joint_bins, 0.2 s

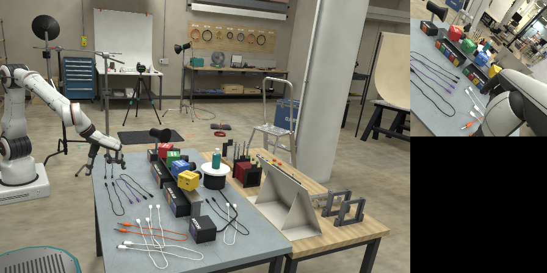R joints 66 6 102 19 73 -104, 385 -412 256, 0 0 -100, 100 3 0, 92, tips 22 -12 176, 21 140 178, 9 62 106, -14 57 94, -30 55 85. Torso joints 474. Base. Camera 55 -1654 836, 53 79 -31, 84 -53 8

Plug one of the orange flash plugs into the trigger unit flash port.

129 151 113 128 136 100 142 128 135 128 128 122 128 128 128 128 128 128 128 128 128 128 128 128 128 128
